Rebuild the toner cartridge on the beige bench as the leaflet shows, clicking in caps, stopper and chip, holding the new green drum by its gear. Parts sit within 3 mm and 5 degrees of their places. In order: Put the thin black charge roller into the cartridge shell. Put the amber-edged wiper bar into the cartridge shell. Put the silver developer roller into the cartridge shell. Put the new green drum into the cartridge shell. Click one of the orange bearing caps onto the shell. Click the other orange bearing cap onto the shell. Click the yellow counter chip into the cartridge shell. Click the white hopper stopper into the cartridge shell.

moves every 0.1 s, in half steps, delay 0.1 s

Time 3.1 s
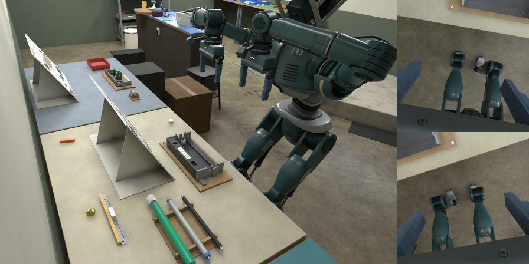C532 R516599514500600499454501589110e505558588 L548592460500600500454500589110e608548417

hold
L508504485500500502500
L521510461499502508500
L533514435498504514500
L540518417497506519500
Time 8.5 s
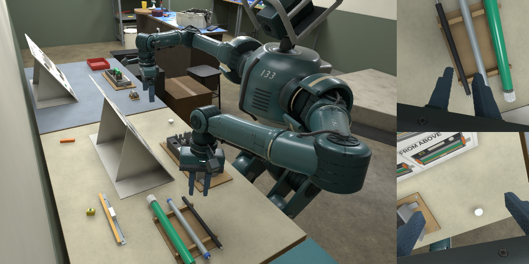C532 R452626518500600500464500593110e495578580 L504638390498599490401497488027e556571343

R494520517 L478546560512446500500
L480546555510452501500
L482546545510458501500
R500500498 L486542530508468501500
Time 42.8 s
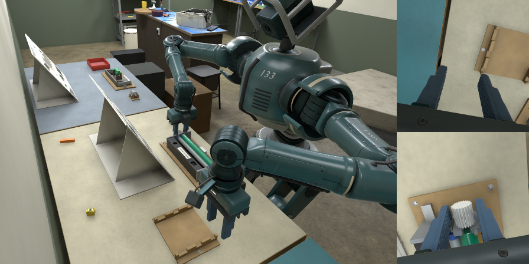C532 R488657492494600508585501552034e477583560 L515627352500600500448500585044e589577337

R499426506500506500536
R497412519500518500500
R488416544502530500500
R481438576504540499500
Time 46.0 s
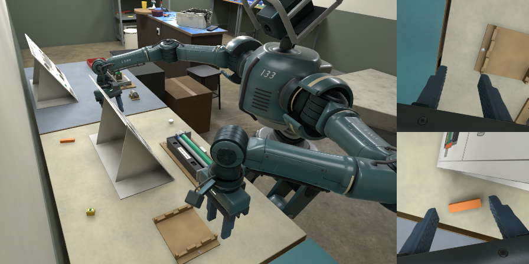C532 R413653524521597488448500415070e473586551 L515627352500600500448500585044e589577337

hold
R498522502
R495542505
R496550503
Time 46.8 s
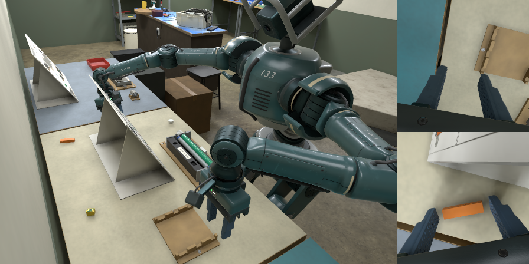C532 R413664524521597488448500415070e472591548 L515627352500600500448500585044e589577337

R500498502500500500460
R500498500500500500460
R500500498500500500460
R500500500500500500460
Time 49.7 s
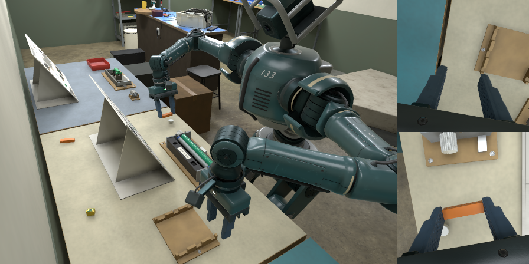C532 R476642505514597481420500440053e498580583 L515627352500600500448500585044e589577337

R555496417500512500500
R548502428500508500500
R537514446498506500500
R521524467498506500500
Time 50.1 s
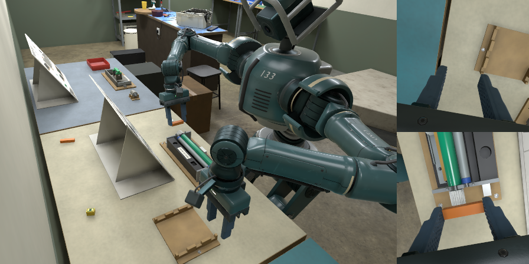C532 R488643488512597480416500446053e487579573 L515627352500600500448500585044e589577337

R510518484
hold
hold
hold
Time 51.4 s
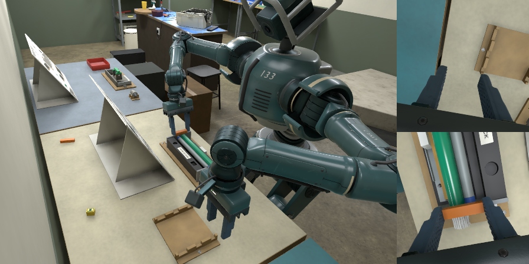C532 R489649486513597479415500448053e486582572 L516627352500600500448500585044e589577337

hold
hold
R500504500
R500496502
R500494502
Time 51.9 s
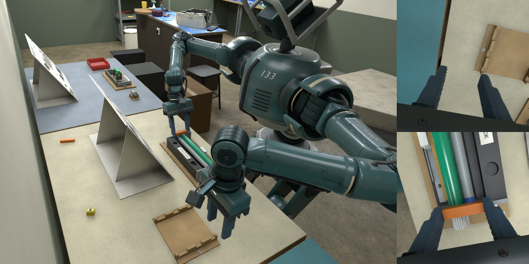C532 R489649486513597479415500448053e486582572 L515627352500600500448500585044e589577337

hold
hold
hold
R500494502500500502510
hold
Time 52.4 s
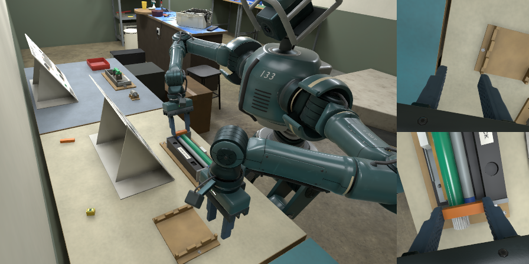C532 R489649486513597479415500448053e486582572 L515627352500600500448500585044e589577337

hold
hold
R500498498
R500484498
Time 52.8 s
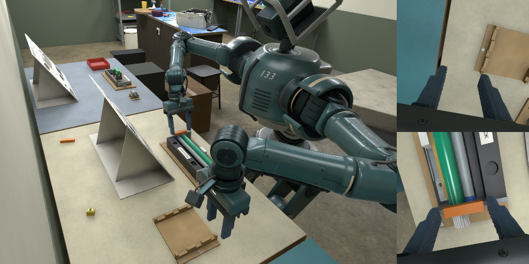C532 R489649486512597479415500448063e486581572 L515627352500600500448500585044e589577337

R500470500
R500464500e502482502
R500468500e502480500
R500482500e503490504
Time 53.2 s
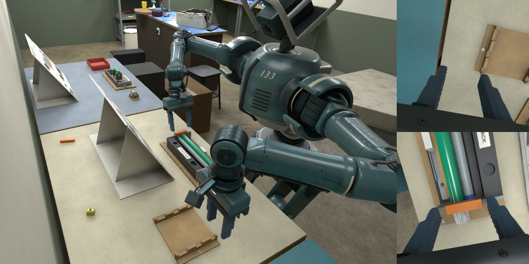C532 R489642486512597479415500448063e486578572 L515627352500600500448500585044e589576337

Re503502504
Le500496500
hold
hold
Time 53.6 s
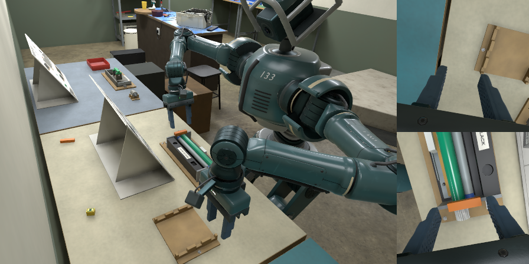C532 R489641486512597479415499448063e486577572 L515627352500600500448500585044e589576337

hold
hold
B500499501
B500496504
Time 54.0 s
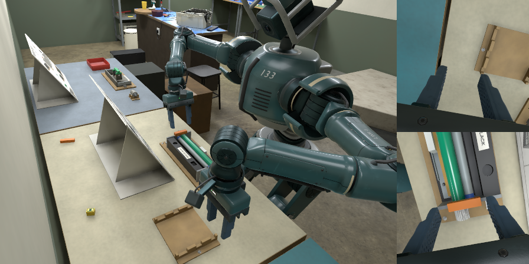C532 R489641486512597479415500447063e486577572 L516627352500600500448500585044e589576337

B500491508
B500485513
B501480516
B501476520
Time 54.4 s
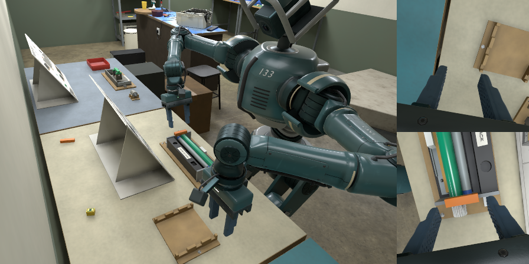C532 R486641488513597480417500445063e481577574 L518627355500600500445500583044e591576343

B501473524
B501470527
B501467528
B501465530
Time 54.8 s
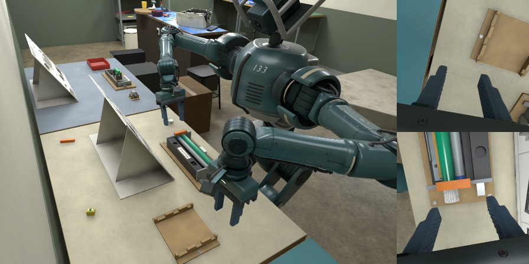C532 R480641493515597481421500438063e468577578 L522627363500600500439500579044e596576356

B501464532
B501463533
B502462533
B502462532
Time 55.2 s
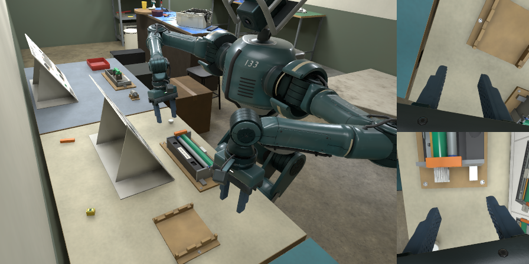C532 R472641498516597482428500431063e452577582 L526627373500600500431500573044e601576373

B501464531
B501467529
B501469527
B501472524
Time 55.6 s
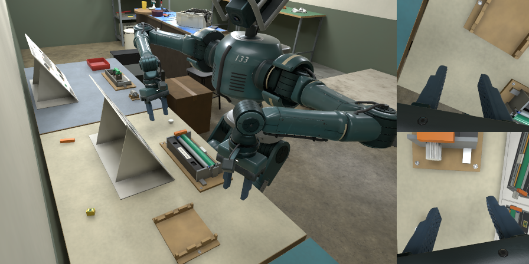C532 R464641502518597484434500425063e436577584 L529627382500600500425500566044e604576389

B501476521
B500480518
B500485513
B500489509
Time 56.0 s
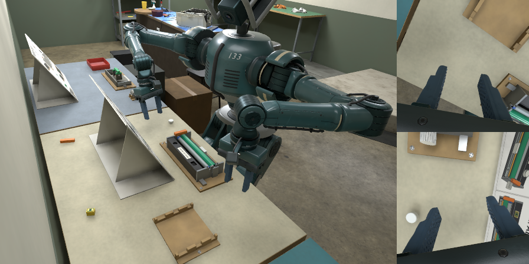C532 R459641504519597485438500421063e427577584 L530627388500600500422500562044e605576399

B500494505
hold
hold
hold
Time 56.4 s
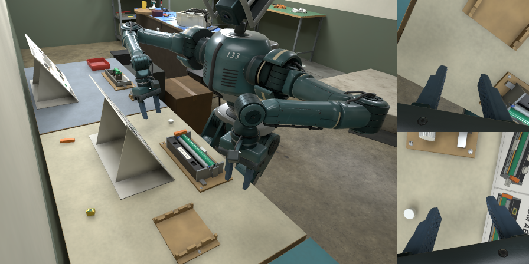C532 R458641505519597485439500421063e426577584 L531627389500600500421500561044e605576400

hold
hold
R498472500500502500507
R492442503500506500500
R481420509500508500500
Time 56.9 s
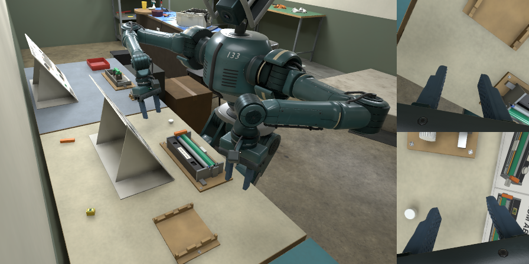C532 R458637505519597485438500422068e426576586 L531627389500600500421500561044e605576400

R468414517500510500500
R449416526500512500500
R434426534500512500500
R423446542500512498500
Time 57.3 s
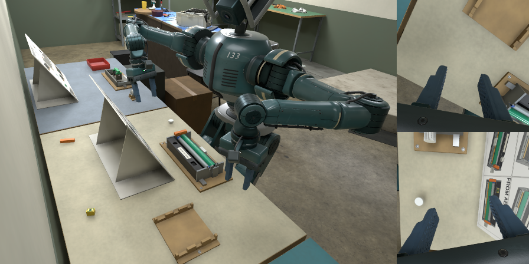C532 R450619509517597483432499427070e431573594 L531627389500600500421500561044e605576400

R414464545502512500500
R408480546502514500500
R405490544500514500500
R404500546500514500500
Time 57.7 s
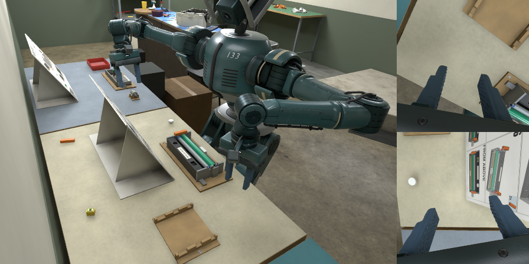C532 R431612518516597481425500434070e435576602 L531627389500600500421500561044e605576400

R402506547502516502500
R401512545502516502500
R401514543500516502500
R400520537500516500500e497494492
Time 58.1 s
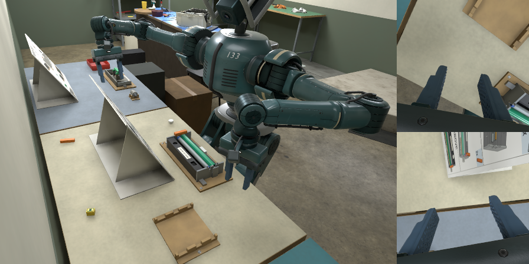C532 R407614529514597479417500444070e436578604 L531627389500600500421500561044e605576400

R401524527502516500500
R400530507502514502500
R405538484500514502500
R420544453500516502500
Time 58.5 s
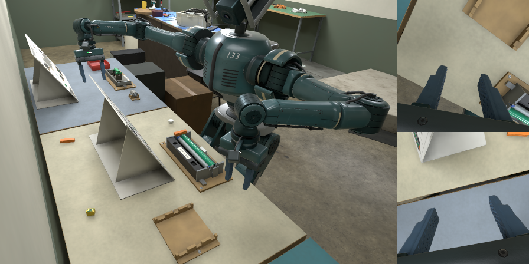C532 R388619531513597478412501452070e431576596 L531627389500600500421500561044e605576400

R439546428500516502500
R461546411501514504500
R476546402501514504500
R487546397500514502500
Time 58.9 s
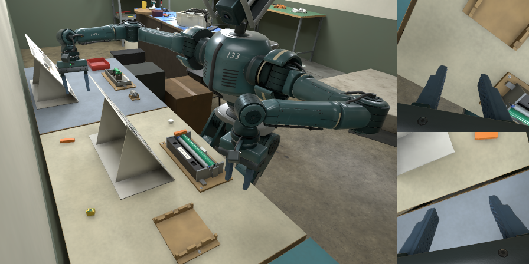C532 R377628516510597477408500461070e424576580 L531627389500600500421500561044e605576400

R491548398500514500500
R494552402500514502500
R493558408500512502500
R495562424500510502500
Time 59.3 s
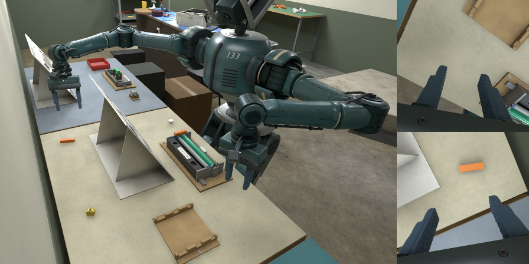C532 R375640493507597477404500472070e421579562 L531627389500600500421500561044e605576400

R497562440500510500500
R498558462
R499548478498504502500
R499528492498504502500
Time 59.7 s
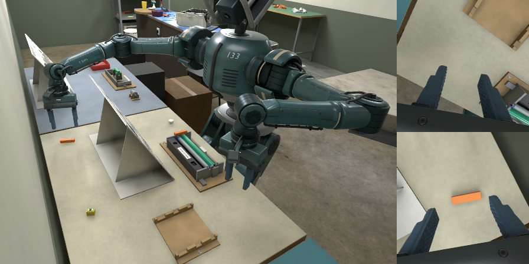C532 R374651484506597477403501476070e421585552 L531627389500600500421500561044e605576400

hold
hold
hold
R498520500500498500500
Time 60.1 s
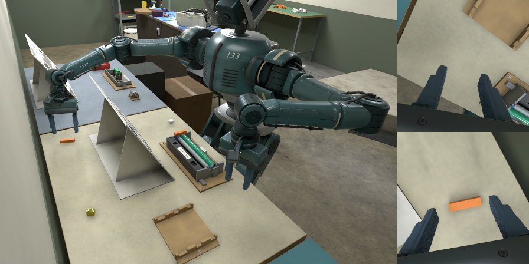C532 R374653484505597476402500478070e421586552 L531627389500600500421500561044e605576400

R498542502
R498548500
R498538500
R500522500
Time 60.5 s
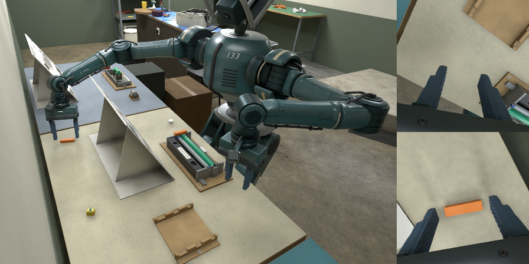C532 R374663484506597476403500477070e421590550 L531627389500600500421500561044e605576400

R500508500
hold
R500500500500500500460
R500500500500500500460
R500500500500500500460
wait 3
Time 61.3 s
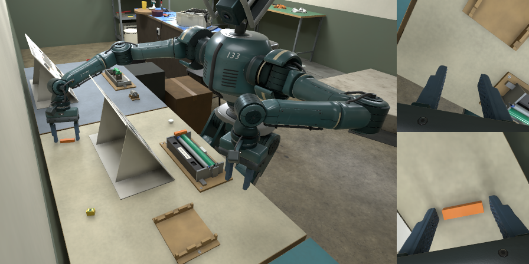C532 R374663484505597476403500477065e421591550 L531627389500600500421500561044e605576400

R500500500500500500460
R500500500500500500460
R500500500500500500490
R500500500500500500490
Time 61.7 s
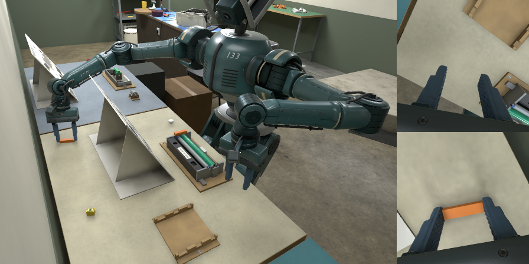C532 R374663484505597476403500477053e421591550 L531627389500600500421500561044e605576400

R500500500500500500490
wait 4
R500472502502500500500
R501440504e496460511
R498414516504500501500
R497408533508500501500
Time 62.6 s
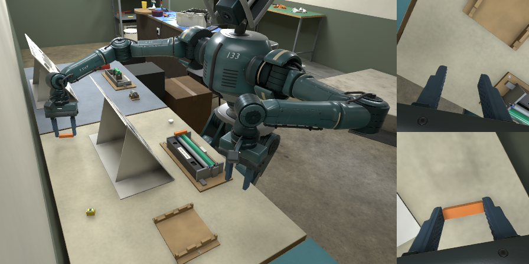C532 R374650486505598479403500477053e421584553 L531627389500600500421500561044e605576400

R493420560510500501500
R494436584510498503500
R512454597510500503500
R534462596512500500500
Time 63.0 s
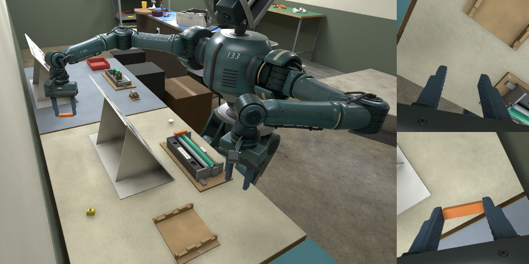C532 R374638502503599485403499477053e421576567 L530627389500600500421500561044e605576400

R560466578512500500500
R582466561512500500500
R594466547510500503500
R599468538510500501500
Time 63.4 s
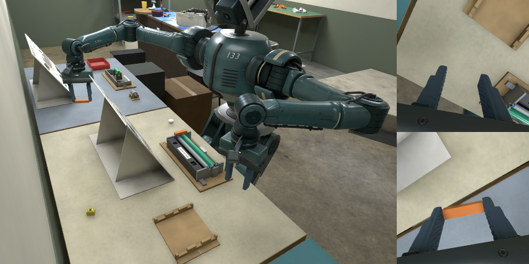C532 R392630517500600494403499477053e426573586 L531627389500600500421500561044e605576400

R595472531510500501500
R589478525508500501500
R572492520506500499500
R551506515
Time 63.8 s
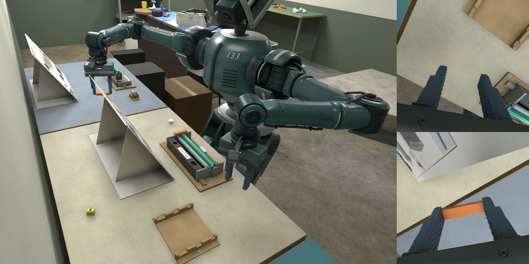C532 R409626523500600499403499477053e431574595 L531627389500600500421500561044e605576400

R527508506504500497500
R508504503
hold
hold
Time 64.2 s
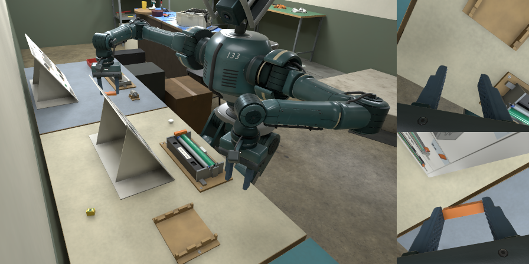C532 R411627524500600500403501477053e431575596 L531627389500600500421500561044e605576400

hold
R500500498 B499503496
B497507488
B495511478
B493516470
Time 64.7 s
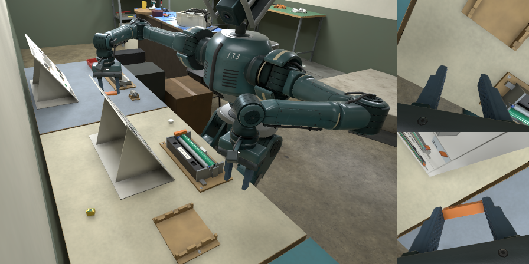C532 R413627526501600500402501479053e436575598 L529627388500600500423500563044e603576397

B491520462
B490524455
B488528448
B487531442
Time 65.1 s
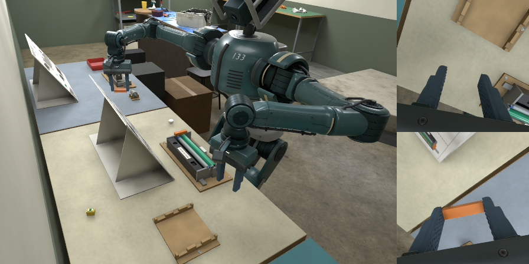C532 R425627539501600500400501493053e457575607 L521627387500600500432500573044e596576386

B486534437
B486536434
B485538431
B485538428
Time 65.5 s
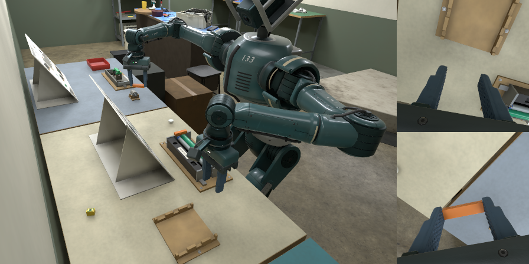C532 R442627553500600500401500510053e490575615 L511627386500600500446500584044e583576371

B485539427
B485539427
B485539428
B485537432
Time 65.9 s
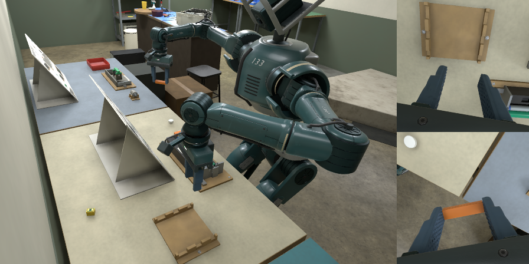C532 R467627566500600500405500532053e527575616 L498627388500600500465500594044e564576357

B486535435
B487532440
B488529445
B489526451
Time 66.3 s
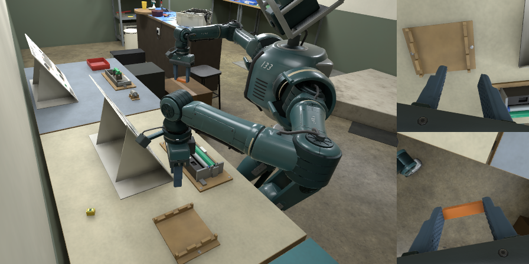C532 R490627572500600500413500549053e558575611 L487627392500600500483500599044e548576350

B490522458
B492518466
B494514474
B496509483
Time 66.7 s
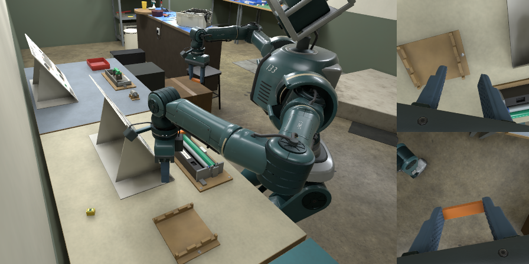C532 R505627574500600500419500559053e575575605 L481627395500600500495500600044e537576346

B498504491
hold
hold
hold
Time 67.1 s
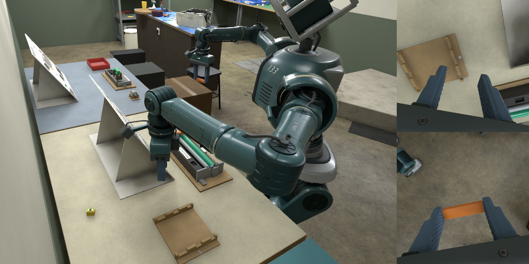C532 R508627574500600500421501561053e577575604 L480627396500600500498500600044e536576346

hold
hold
R502502471500494500500
R503506439498488502500
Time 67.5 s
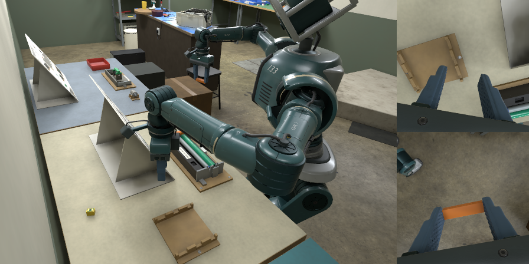C532 R508628570500600500419500559053e576575604 L480627396500600500498500600044e536576346

R503508413496482503500
R503508398496478503500
R504508390494476503500
R506510388494474503500e441484480
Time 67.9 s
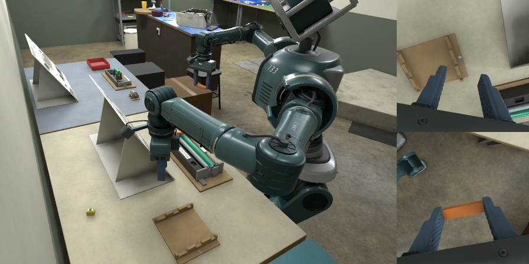C532 R510630548499600497411500545053e567573602 L480627396500600500498500600044e536576346

R506510388494472503500e436482477
R506510386494470503500e427484468
R506510388492470501500e424488461
R506508386492470501500
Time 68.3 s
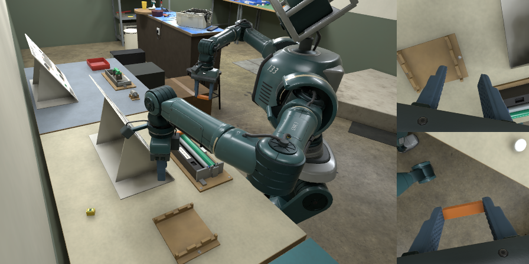C532 R511631527498600493404500527053e552570595 L480627396500600500498500600044e536576346

R506508388492470501500
R506510386492468501500
R506510386492468501500
R506510386492466501500
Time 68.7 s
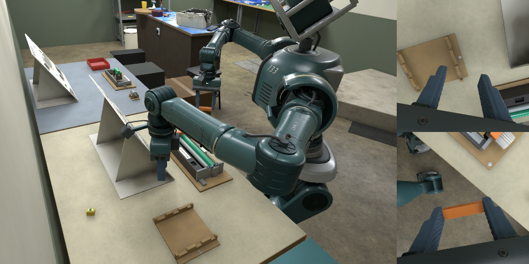C532 R514634500500599488400501501053e535569581 L480627396500600500498500600044e536576346

R508510388492468501500e431502417
R506508388492468501500e436504408
R506508388494468499500e442510407
R506510388494470499500e450514406
